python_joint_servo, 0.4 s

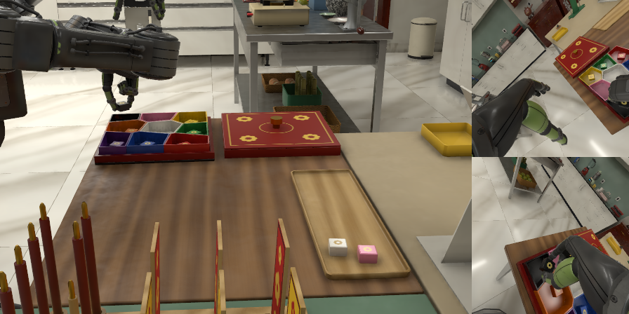R joints 77 -6 -91 100 40 -96 95, 390 155 76, 1 1 -100, 99 14 1, 13, tips 15 27 124, 15 66 126, 7 43 69, -9 41 61, -21 40 55. L joints 75 57 -42 100 84 -89 3, 500 275 275, 0 0 -100, -82 57 0, 96, tips 15 12 123, 21 -106 124, 4 -106 125, -13 -107 122, -28 -104 102. Torso joints 325. Base. Camera -118 -1213 495, 49 79 -37, 85 -53 -1
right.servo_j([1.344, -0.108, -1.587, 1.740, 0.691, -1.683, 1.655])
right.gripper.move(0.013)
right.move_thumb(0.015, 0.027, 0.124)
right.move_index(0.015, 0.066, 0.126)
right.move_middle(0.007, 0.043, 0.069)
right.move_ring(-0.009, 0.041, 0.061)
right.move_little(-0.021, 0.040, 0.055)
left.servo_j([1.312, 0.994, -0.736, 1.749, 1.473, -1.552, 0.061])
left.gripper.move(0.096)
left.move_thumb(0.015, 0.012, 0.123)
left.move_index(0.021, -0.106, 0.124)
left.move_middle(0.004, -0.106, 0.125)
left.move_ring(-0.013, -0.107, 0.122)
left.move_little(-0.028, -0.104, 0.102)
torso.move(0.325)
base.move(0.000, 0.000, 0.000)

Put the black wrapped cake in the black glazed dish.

right.servo_j([1.311, -0.100, -1.613, 1.705, 0.667, -1.640, 1.642])
right.gripper.move(0.000)
right.move_thumb(0.015, 0.032, 0.123)
right.move_index(0.015, 0.061, 0.125)
right.move_ring(-0.010, 0.041, 0.061)
